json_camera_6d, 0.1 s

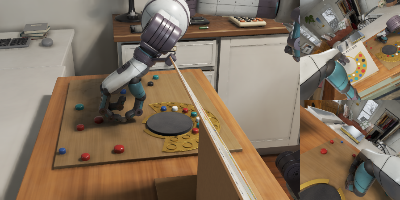R -75 53 976, 2 91 42, -97 11 -19, 2, tips 24 40 134, 27 70 136, 8 54 91. L 287 -87 539, 2 90 43, 99 -8 11, 119, tips 21 14 152, 30 -130 154, 6 -130 154. Base. Camera 479, -2 -90 -43
{"right": {"position": [-0.075, 0.053, 0.976], "rotation": [0.222, 0.408, -0.885, -0.975, 0.114, -0.192], "gripper": 0.002, "thumb": [0.024, 0.040, 0.134], "index": [0.027, 0.070, 0.136], "middle": [0.008, 0.054, 0.091]}, "left": {"position": [0.287, -0.087, 0.539], "rotation": [-0.134, -0.419, 0.898, 0.991, -0.079, 0.111], "gripper": 0.119, "thumb": [0.021, 0.014, 0.152], "index": [0.030, -0.130, 0.154], "middle": [0.006, -0.130, 0.154]}, "base": [0.000, 0.000, 0.000]}

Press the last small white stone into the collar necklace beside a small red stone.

{"right": {"position": [-0.060, 0.041, 0.961], "rotation": [0.199, 0.411, -0.890, -0.980, 0.104, -0.171], "gripper": 0.000, "thumb": [0.025, 0.045, 0.131], "index": [0.028, 0.065, 0.133], "middle": [0.008, 0.054, 0.088]}, "left": {"position": [0.287, -0.087, 0.539], "rotation": [-0.134, -0.419, 0.898, 0.991, -0.079, 0.111], "gripper": 0.119, "thumb": [0.021, 0.014, 0.152], "index": [0.030, -0.130, 0.154], "middle": [0.006, -0.130, 0.154]}, "base": [0.000, 0.000, 0.000]}
